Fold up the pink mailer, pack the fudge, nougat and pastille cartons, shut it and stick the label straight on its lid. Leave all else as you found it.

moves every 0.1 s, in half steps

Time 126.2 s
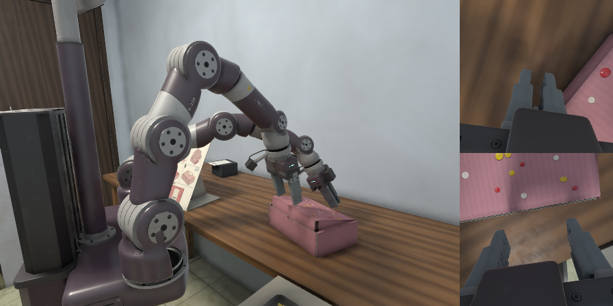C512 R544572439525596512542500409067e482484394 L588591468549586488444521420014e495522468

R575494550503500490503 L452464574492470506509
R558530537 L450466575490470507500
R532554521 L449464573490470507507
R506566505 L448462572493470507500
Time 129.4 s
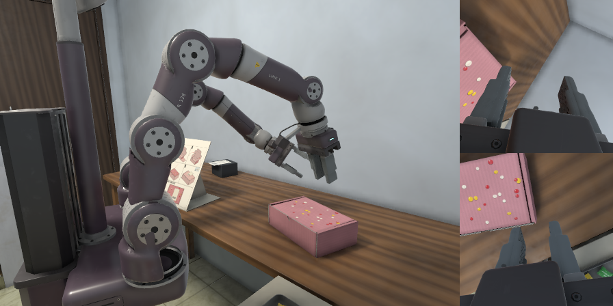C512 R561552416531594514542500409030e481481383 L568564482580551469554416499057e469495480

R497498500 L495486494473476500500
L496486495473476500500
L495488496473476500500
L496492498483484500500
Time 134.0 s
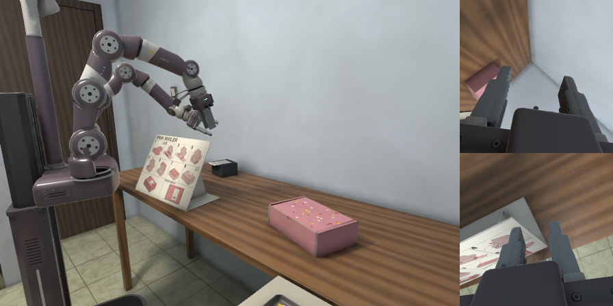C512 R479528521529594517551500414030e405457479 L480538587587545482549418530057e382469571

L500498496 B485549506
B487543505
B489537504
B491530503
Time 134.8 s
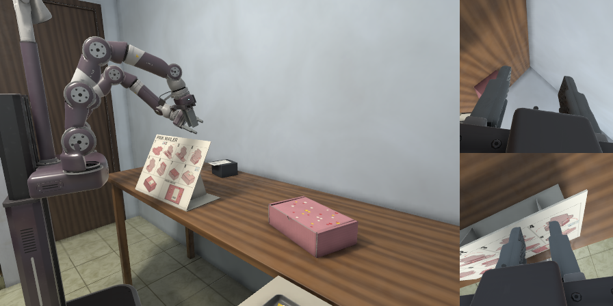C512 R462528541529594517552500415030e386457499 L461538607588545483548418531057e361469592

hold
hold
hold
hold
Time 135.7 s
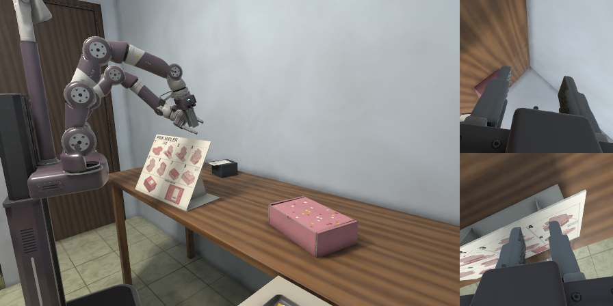C512 R462528541529594518553500415030e386457499 L461540607588545484548418531057e362471593

L509596536
L509596536500502500500
L503596530
L501594522501502497500
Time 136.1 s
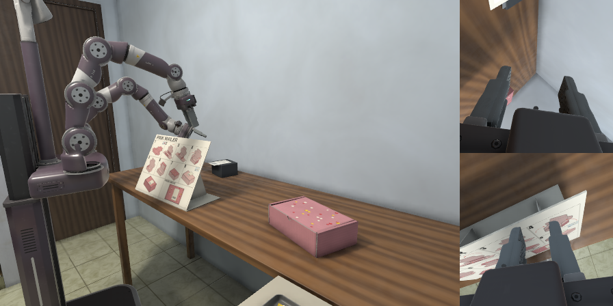C512 R462529541529594518553500415030e386457499 L464561614587546482549418530057e372484601

L501592513501502497500
L499584507500502500500
L497552504
L497518499
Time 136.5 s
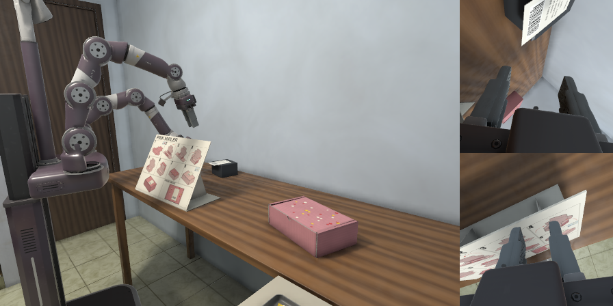C512 R462529541529594518553500415030e386457499 L464578617587545480549418530057e378496607

hold
hold
hold
hold
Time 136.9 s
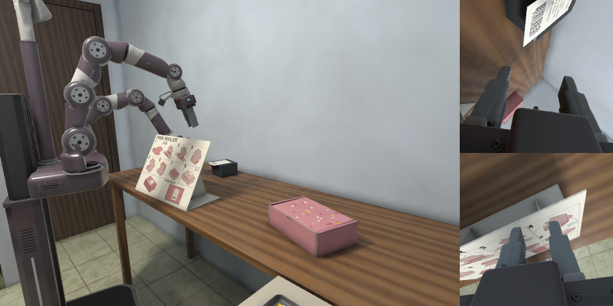C512 R462528541529594518553500415030e386457499 L464578617587545481549418530057e378496607

L500498500
hold
hold
hold
L510518506
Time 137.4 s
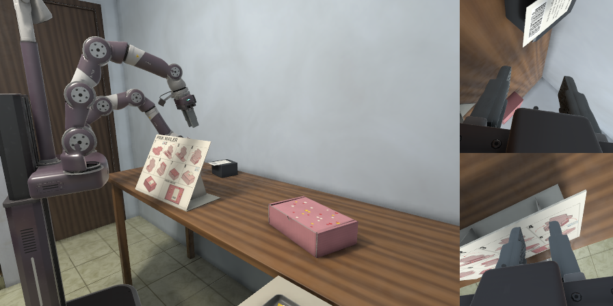C512 R462528541529594518553500415030e386457499 L464578617587545481549418530057e378497607

L523538512500500500497
L528548517
L528542517
L530530520
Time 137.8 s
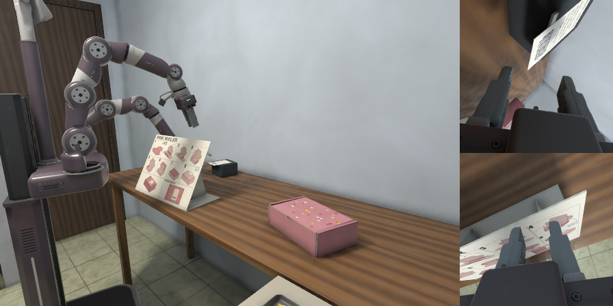C512 R462529541529594518553500415030e386457499 L470587620587545480550418530054e382507609

L535516522502500499494
L535506522
L530500517500500500474
L515496510
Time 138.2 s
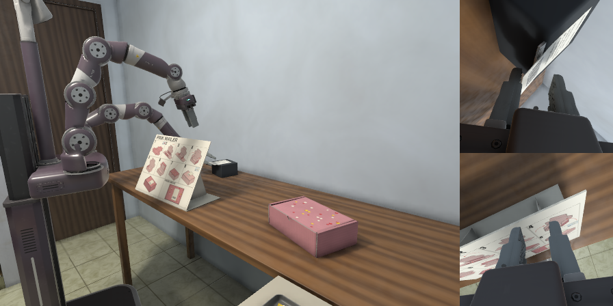C512 R462528541529594518553500415030e386457499 L477590624587546480550419529022e385514611

hold
L505498502502500499478
hold
hold
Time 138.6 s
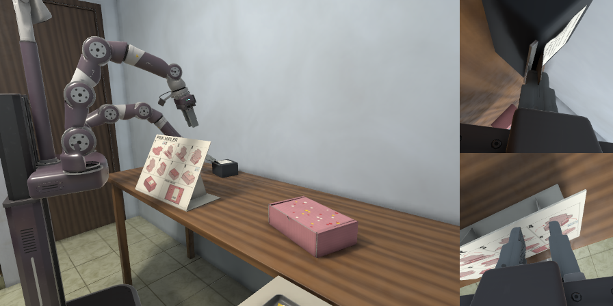C512 R462528541529594518552500415030e386457499 L478588625587545480549418529000e385514611

hold
L499498498
L498486497
L496466497
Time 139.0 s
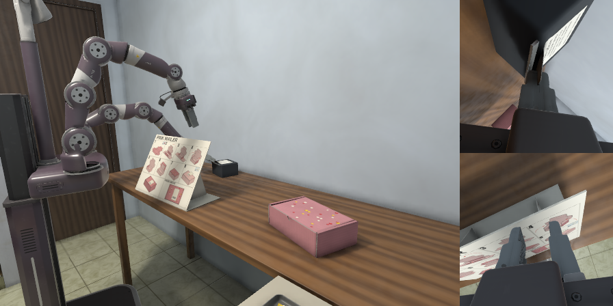C512 R462529541529594518552500415030e386457499 L478588625587546480550418529000e385513611

L494446494
L492430493499500498500
L489420492
L484416488
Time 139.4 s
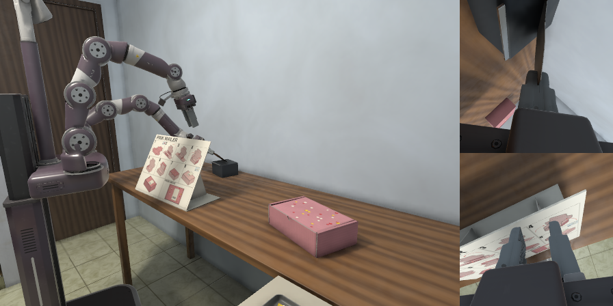C512 R462528541529594518552500415030e386457499 L476574624587545481549418529000e381502609

L479414479
L474414469500498500500
L469416460
L465420453
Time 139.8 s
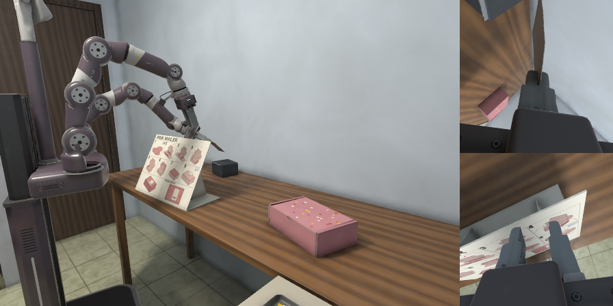C512 R462528541529594518552500415030e386457499 L471557618588545482548418530000e374486602

L462424452500498500500
L463424454
L463424454498498501500
L471442464
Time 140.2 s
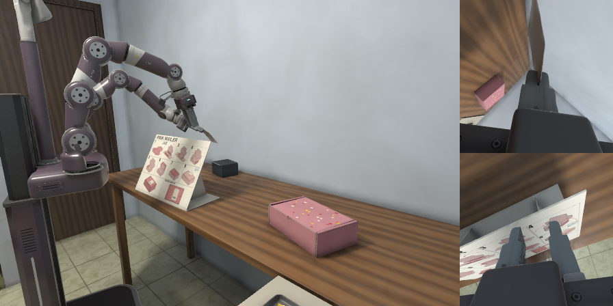C512 R462528541529594518553500415030e386457499 L464541609588545483548418531000e364472594

L484470479
hold
hold
hold
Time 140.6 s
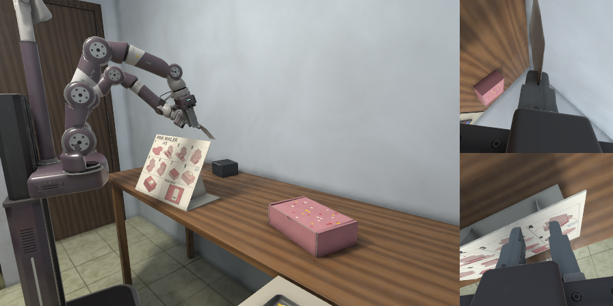C512 R462529541529594518553500415030e386457499 L462537606588545483548418531000e361470592

B500498500
B501493501
B501486502
B502479502
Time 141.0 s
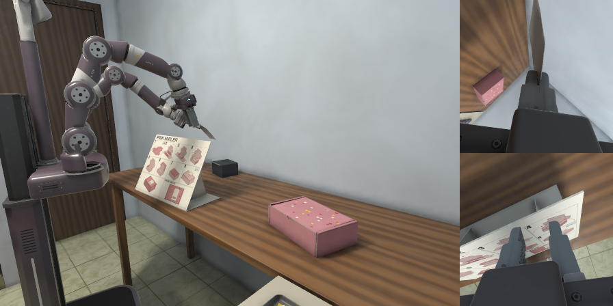C512 R463528540529594517553499415030e388457497 L463537605588545483548418532000e362470589

B502472503
B503464504
B504457504
B504452505
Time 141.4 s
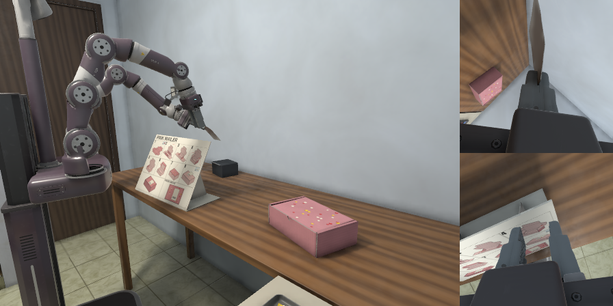C512 R471528529529594518554500416030e396457486 L470537594588545484548418532000e370470577

B504447506
B505442506
B506437506
B506434507
